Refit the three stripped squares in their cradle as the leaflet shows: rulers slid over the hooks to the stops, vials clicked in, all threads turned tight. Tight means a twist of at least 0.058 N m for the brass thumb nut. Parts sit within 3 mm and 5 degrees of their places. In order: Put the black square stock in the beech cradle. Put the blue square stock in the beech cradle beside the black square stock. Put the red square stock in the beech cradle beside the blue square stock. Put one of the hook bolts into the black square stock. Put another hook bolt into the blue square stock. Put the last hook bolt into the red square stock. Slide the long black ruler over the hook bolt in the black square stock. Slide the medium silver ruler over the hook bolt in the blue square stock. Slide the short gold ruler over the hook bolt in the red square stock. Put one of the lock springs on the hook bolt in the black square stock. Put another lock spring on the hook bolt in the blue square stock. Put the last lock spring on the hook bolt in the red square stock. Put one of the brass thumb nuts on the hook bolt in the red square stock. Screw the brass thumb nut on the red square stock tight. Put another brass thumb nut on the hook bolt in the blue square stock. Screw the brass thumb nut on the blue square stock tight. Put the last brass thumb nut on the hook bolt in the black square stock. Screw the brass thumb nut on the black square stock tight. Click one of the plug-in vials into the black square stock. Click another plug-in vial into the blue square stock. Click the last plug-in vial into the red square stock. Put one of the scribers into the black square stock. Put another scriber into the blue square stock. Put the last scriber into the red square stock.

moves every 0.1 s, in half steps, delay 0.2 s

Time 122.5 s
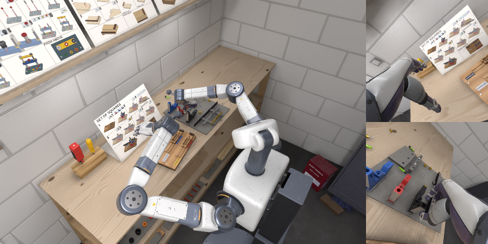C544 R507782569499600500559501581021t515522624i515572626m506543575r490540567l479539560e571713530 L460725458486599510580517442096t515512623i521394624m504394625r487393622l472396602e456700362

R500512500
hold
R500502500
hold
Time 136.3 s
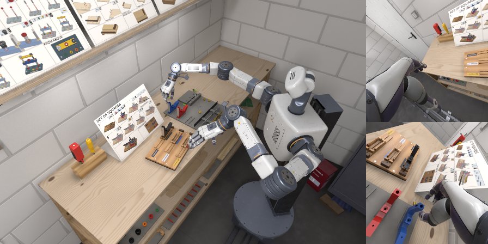C544 R474777592500600500441500419021t515522624i515573625m506544574r490540566l479539559e566728607 L523725450483599497597517515096t515512623i521394624m504394625r487393622l472396602e587700380

hold
R498520500e498498498
R498536500502500500500e496508499
R498536500e496512499
R498526500e496512499
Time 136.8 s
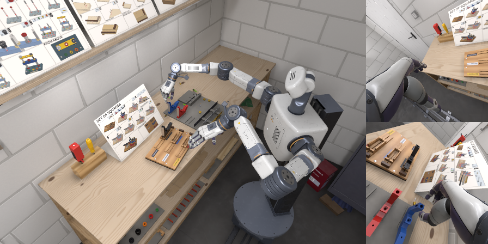C544 R474779592500600500441500419021t515522624i515573625m506544574r490540566l479539559e566729606 L523725450483599497597517515096t515512623i521394624m504394625r487393622l472396602e587700380

R500520500e498508500
R500516500e498508500
R500508500e502504500
hold
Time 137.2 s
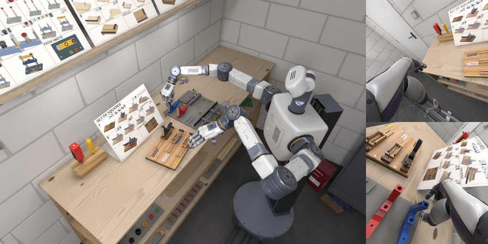C544 R474784592500600501441501419021t515522624i515573625m506544574r490540566l479539559e566731606 L523725450483599497597517515096t515512623i521394624m504394625r487393622l472396602e587701380

hold
Rt500504500i499497500
hold
Rt500504500
